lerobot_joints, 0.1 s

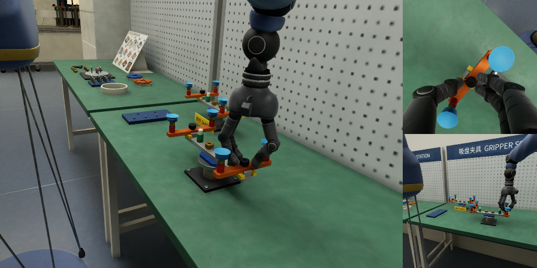R joints 95 76 -113 115 -73 -7 0, 573 -543 129, 0 -1 -100, -60 80 -1, 25, tips 0 -24 177, 15 23 178, -15 23 178. Torso joints 838. Base. Camera 152 -1046 446, 46 80 -38, 88 -48 6
{"j1.pos": 94.9, "j2.pos": 76.2, "j3.pos": -113.3, "j4.pos": 114.7, "j5.pos": -72.6, "j6.pos": -7.4, "j7.pos": 0.3, "grip.pos": 16, "thumb_x.pos": 0.0, "thumb_y.pos": -24.2, "thumb_z.pos": 176.7, "index_x.pos": 15.2, "index_y.pos": 23.1, "index_z.pos": 178.3, "middle_x.pos": -15.2, "middle_y.pos": 22.5, "middle_z.pos": 178.2, "t1.pos": 837.6, "forward.pos": 0.0, "left.pos": 0.0, "turn_left.pos": 0.0}

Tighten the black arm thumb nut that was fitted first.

{"j1.pos": 94.9, "j2.pos": 76.1, "j3.pos": -113.3, "j4.pos": 114.7, "j5.pos": -72.6, "j6.pos": -7.3, "j7.pos": -0.4, "grip.pos": 16, "thumb_x.pos": 0.0, "thumb_y.pos": -23.9, "thumb_z.pos": 176.6, "index_x.pos": 15.2, "index_y.pos": 22.8, "index_z.pos": 178.9, "middle_x.pos": -15.2, "middle_y.pos": 22.6, "middle_z.pos": 178.3, "t1.pos": 837.5, "forward.pos": 0.0, "left.pos": 0.0, "turn_left.pos": 0.0}
